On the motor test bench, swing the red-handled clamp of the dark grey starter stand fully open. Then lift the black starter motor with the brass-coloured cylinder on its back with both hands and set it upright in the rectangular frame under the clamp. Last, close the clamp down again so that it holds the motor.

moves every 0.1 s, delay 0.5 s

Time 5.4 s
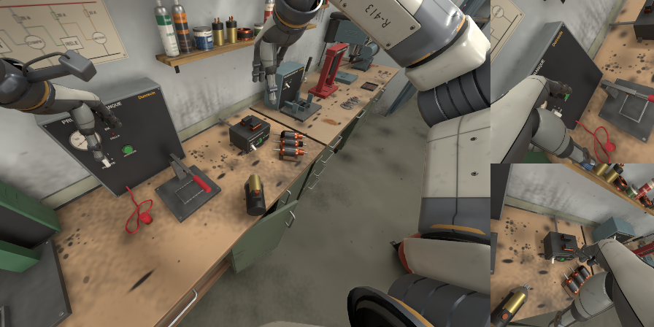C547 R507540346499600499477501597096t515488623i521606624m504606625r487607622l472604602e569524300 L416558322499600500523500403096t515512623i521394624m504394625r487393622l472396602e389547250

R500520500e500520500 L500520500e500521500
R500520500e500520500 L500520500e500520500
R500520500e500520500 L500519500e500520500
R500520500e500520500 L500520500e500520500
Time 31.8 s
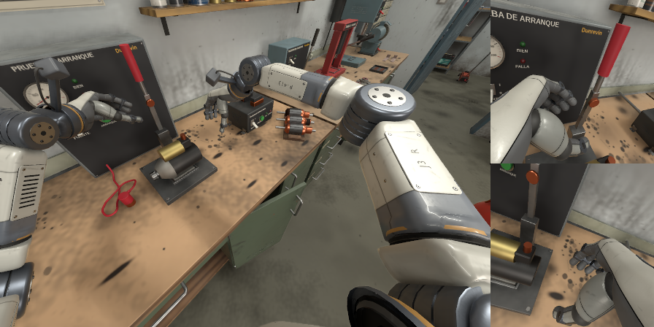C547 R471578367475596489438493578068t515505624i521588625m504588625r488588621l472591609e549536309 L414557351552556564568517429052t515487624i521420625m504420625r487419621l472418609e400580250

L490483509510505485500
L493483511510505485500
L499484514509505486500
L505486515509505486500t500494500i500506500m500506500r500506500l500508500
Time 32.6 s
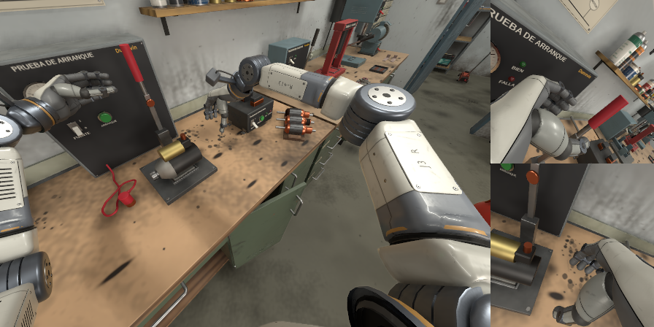C547 R471578367475596489438493578068t515505624i521588625m504588625r488588621l472591609e549536309 L406541358577507563563510423052t515487624i521420625m504420625r487419621l472418609e405580257

L521496514t500490500i500506500m500506500r500507500
L515497510t500497500i500501500m500501500r500506500l500504500
L512498506t501493497i500504498m501502498r500501500l500504500
L507499503500500500500t501491497i500507498
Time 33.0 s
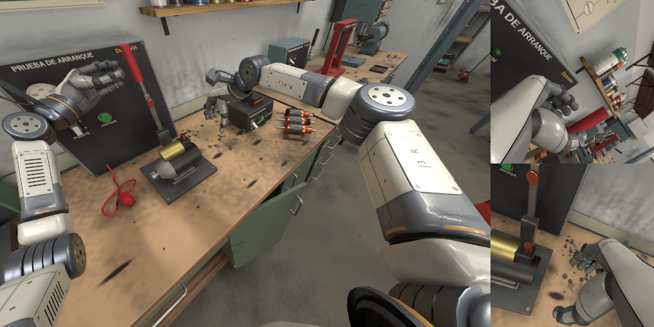C547 R471578367475596489438493578068t515505624i521588625m504588625r488588621l472591609e549536309 L414536366580485558560509420026t515474624i521434626m504434626r487432622l472433609e413581265

Lt501491497i500509498m500505499r500502499l501501500
Lt500491498i500508498l501502500
L500500499t500490497i499509497m500504499
L502500497501501501500t500489497i499509497l501503499
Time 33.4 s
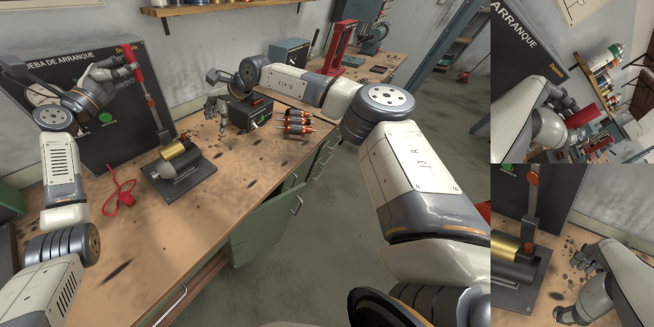C547 R471578367475596489438493578068t515505624i521588625m504588625r488588621l472591609e549536309 L420535371580484558559509420016t515469624i521438626m504439625r487440622l472440609e417580269

L505501494503502503500t501488497i499510497m500503499
L509502489505503507500t501487496
L514502484506503510500i499512496m500504498r500501500
L518504480507504512500t500488496i499514495m501506498r501502499
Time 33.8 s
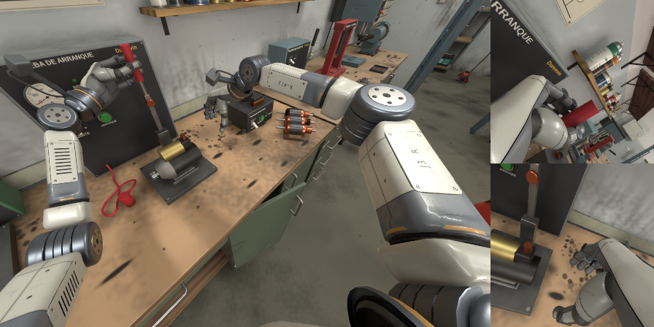C547 R471578367475596489438493578068t515505624i521588625m504588625r488588621l472591609e549536309 L421535371580484558560509420011t516467624i521440625m504442625r487442621l472440610e417580269

L520506478508505513500t500486496i499516495m501507498r501503499
L520508478509505514500t500485495i500515495
L518509479509505515500i500513496m500505498r500501500
L517511480509505515500t501484494i500510496m500503498
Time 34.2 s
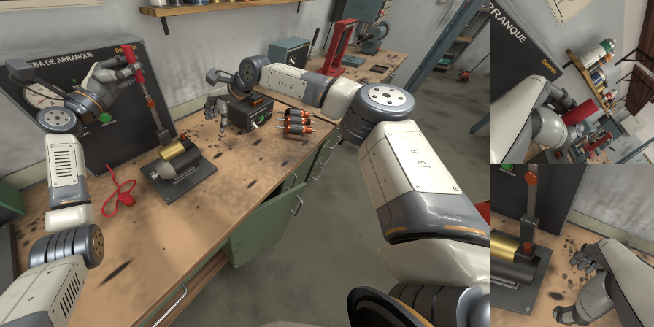C548 R471578367475596489438493578068t515505624i521588625m504588625r488588621l472591609e549536309 L424535367583488554556520419009t516465623i521439626m504442625r487441621l472439609e417583267

L517512480509504515500t501487495i499509497
L516514480509504516500t501488497i499508498m500502499
L515515481509504516500t501489497i500507498
L514516482509503515500t501488497
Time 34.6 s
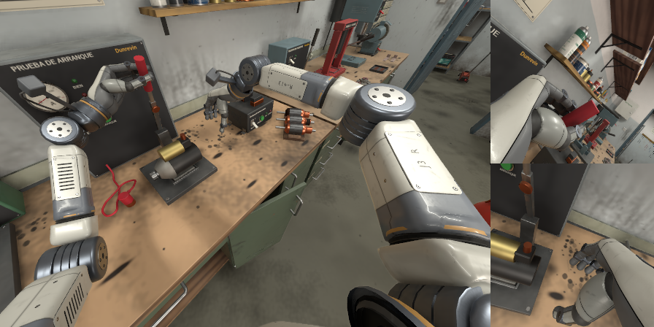C547 R471578367475596489438493578068t515505624i521588625m504588625r488588621l472591609e549536309 L434539359588500547543540419009t515467624i521442625m504444625r488442621l472440609e418588263

L513517483508503515500t501489497i500506498l501502500
L512518483508503516500t501490497m500502499
L512519484508502517500t501491497i499505498
L511520485508502516500i499504498
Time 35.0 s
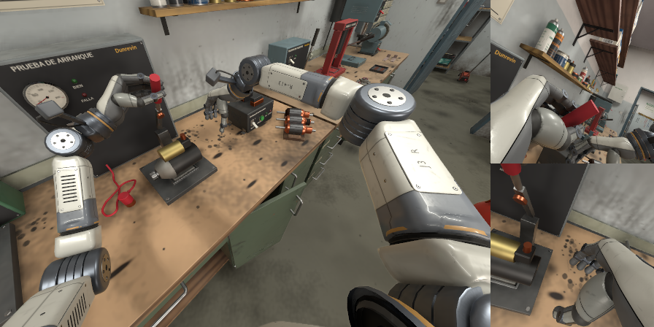C547 R471578367475596489438493578068t515505624i521588625m504588625r488588621l472591609e549536309 L442546351589515543527559424009t515467624i521442626m504444625r488442621l472440609e419592259

L510522486508502516500t501492498i500504499m500501499
L509523486508501517500t501491497m500502499
L508524487508501517500t501489497i500505499l501503499
L507524489508501517500
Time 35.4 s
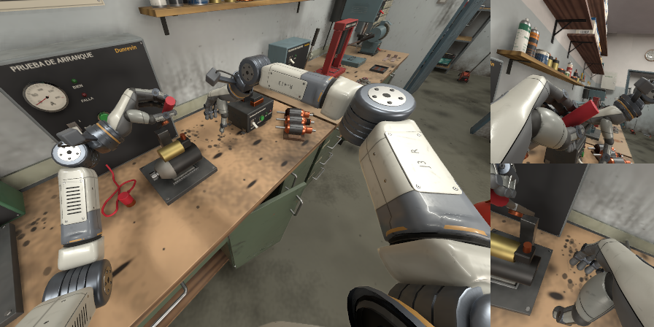C548 R471578367475596489438493578068t515505624i521588625m504588625r488588621l472591609e549536309 L449555345585530542509571431010t515468624i521443625m504444625r488442621l472440610e420596254

L505525490508501517500t502490497
L504525491507500516500
L503524492507499515500t502491498
L502521493506499513500
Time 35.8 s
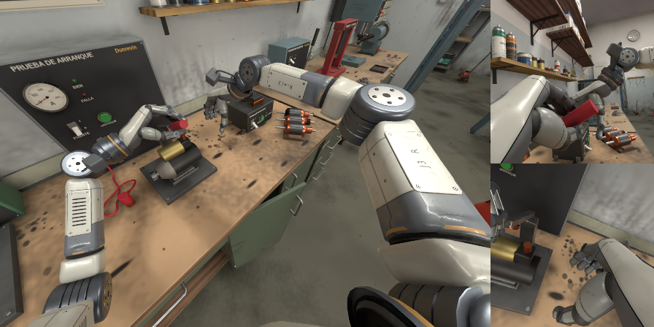C548 R471578367475596489438493578068t515505624i521588625m504588625r488588621l472591609e549536309 L453566341577545545489579439010t515467624i521443626m504443625r488442621l472440610e421599250

L500517494505499511500t501491498i500503499
L499514495505499510500t502491497i500502499l501502500
L499512496505499509500t502492497i500501499m500501499r500501500l501501500
L498507496504499508500t502492498
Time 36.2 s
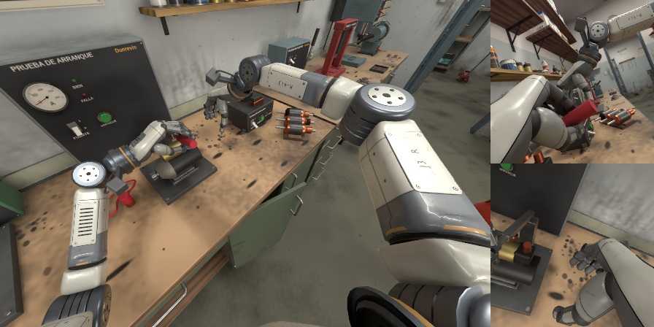C548 R471578367475596489438493578068t515505624i521588625m504588625r488588621l472591609e549536309 L456578338565557550470580448010t515468624i521443626m504443625r488442621l472441609e421602245

L498505496503499506500t501495499i500501500
L498502497501500502500t500500501i500502500m500501500r500501499l500501500
L498500498498500499500t499504501i500501500m500501500r500500499l500499500
L498500498498500499500t499506500i500499499m500499499r500498499l500498500
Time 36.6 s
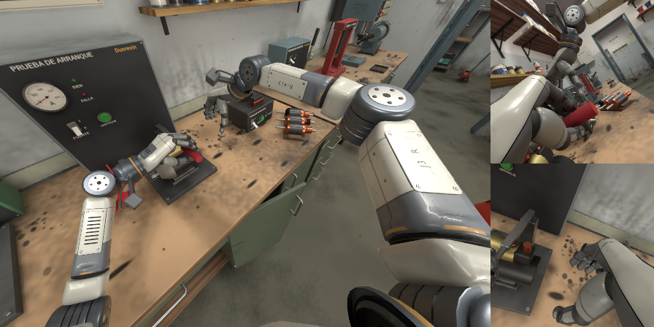C548 R471578367475596489438493578068t515505624i521588625m504588625r488588621l472591609e549536309 L457586337556562555459578453011t515469625i521443625m504443625r488442622l472441610e422604242

Lt500507500i500497499m500496499r500496500
Lt500515499i500486499m500483499r500489500l501484499
Lt500511500i500479499m501482500r500483500l501482499
Li499485499r500488500l501487500
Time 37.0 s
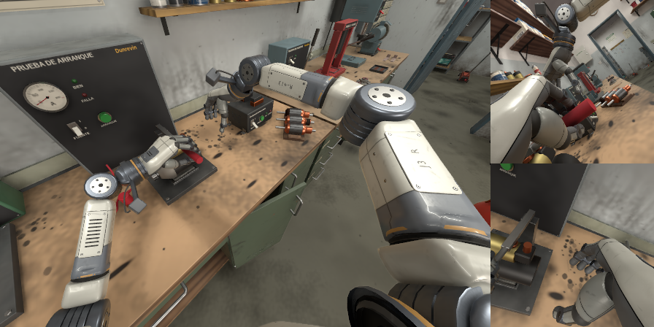C547 R471578367475596489438493578068t515505624i521588625m504588625r488588621l472591609e549536309 L456587337553563556456578455013t515469625i521441626m504441626r487440622l471440610e422604241

L500500500i499495500m500496500l501494500
hold
L498498498t501510500i500492501m500491501r500490500l500490500
L495494495t501514499i500486500m500486500r500486500l500486498
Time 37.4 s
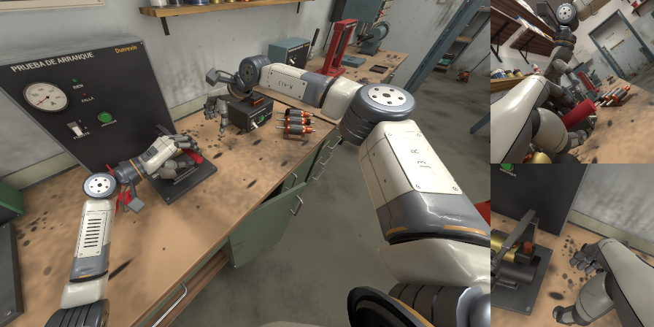C547 R471578367475596489438493578068t515505624i521588625m504588625r488588621l472591609e549536309 L456587337553563556456577454040t515482625i522428625m504427625r487428622l472426609e422604241

L491489490t500512500m500488500r500487500
L485482485
L480477479
L477473474
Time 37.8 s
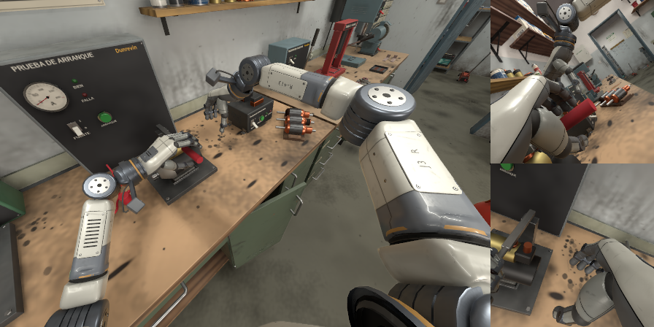C547 R471578367475596489438493578068t515505624i521588625m504588625r488588621l472591609e549536309 L456587336553563556456577454051t515486625i521420625m504420625r487420622l472417610e421604241

L478472472
L482475474
L487482479
L491488485
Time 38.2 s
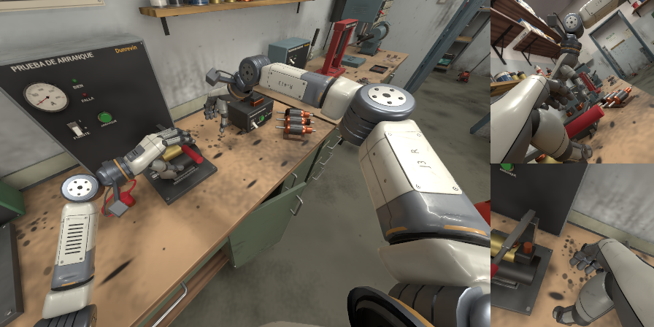C547 R471578367475596489438493578068t515505624i521588625m504588625r488588621l472591609e549536309 L450579330553563556456577454075t514498625i521408625m504409625r487408622l473409608e416602237

L495493492
hold
hold
L500500500
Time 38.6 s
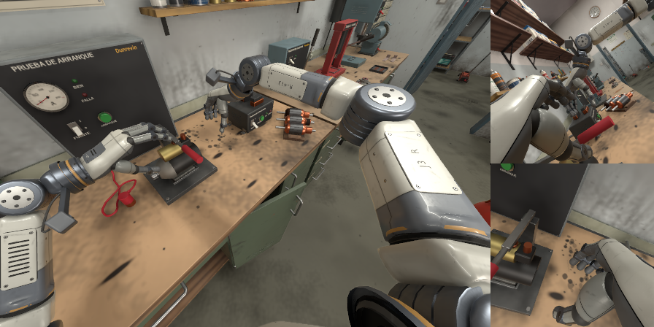C547 R471578367475596489438493578068t515505624i521588625m504588625r488588621l472591609e549536309 L442569319553563556456577454075t514498625i521408625m504409625r487407622l473409608e409599231

hold
hold
hold
hold
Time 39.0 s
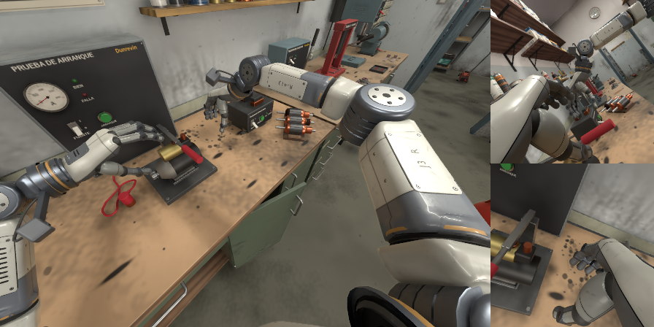C547 R471578367475596489438493578068t515505624i521588625m504588625r488588621l472591609e549536309 L440567317553563556456577454075t514498625i521408625m504409625r487407622l473409608e408598230

hold
hold
hold
hold
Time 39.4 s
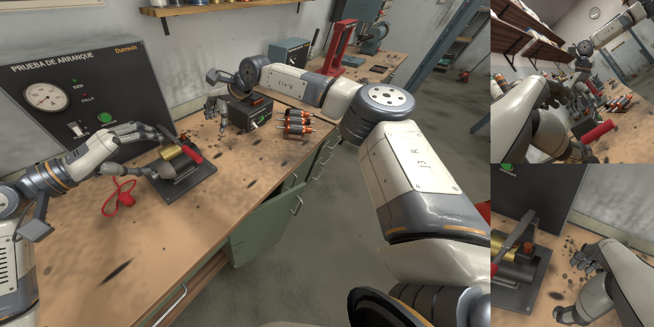C547 R471578367475596489438493578068t515505624i521588625m504588625r488588621l472591609e549536309 L440567317553563556456577454075t514498625i521408625m504409625r487407622l473409608e408598230

hold
hold
hold
hold
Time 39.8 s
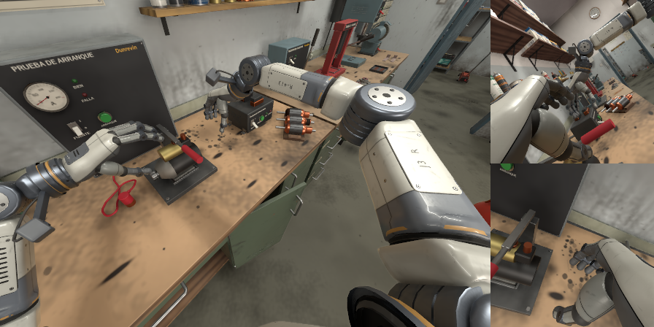C547 R471578367475596489438493578068t515505624i521588625m504588625r488588621l472591609e549536309 L440567317553563556456577454075t514498625i521408625m504409625r487407622l473409608e408598230

done
